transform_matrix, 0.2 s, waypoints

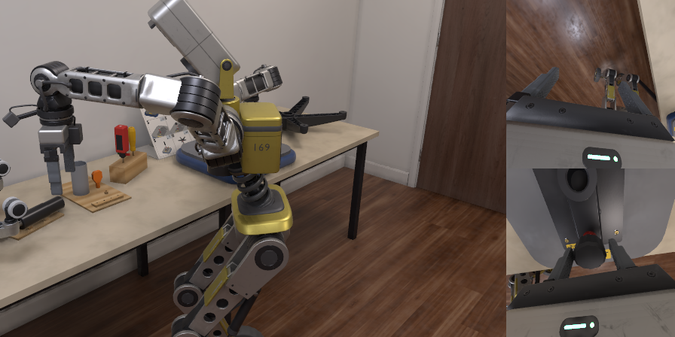R -119 -715 824, 0 0 -100, -70 -72 0, 64. L 388 382 1086, 0 0 -100, 0 -100 0, 110. Base. Camera 107 1427 1528, -10 -92 -38, -99 10 2
right matrix: 0.718 -0.696 -0.004 -0.119 -0.696 -0.718 0.001 -0.715 -0.004 0.002 -1.000 0.824; gripper: 0.064
left matrix: 1.000 0.002 0.001 0.388 0.002 -1.000 0.000 0.382 0.001 0.000 -1.000 1.086; gripper: 0.110
base: 0.000 0.000 0.000

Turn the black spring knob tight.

right matrix: 0.953 -0.303 -0.004 -0.119 -0.303 -0.953 -0.001 -0.715 -0.003 0.002 -1.000 0.823
